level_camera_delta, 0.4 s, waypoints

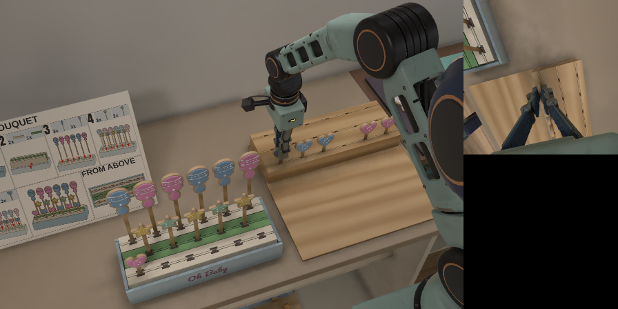R 90 985 854, 1 100 1, -32 -1 95, 8. Base. Camera 1095, -3 76 65, 100 3 0

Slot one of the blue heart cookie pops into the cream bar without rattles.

R500446496499500500499 B500500500
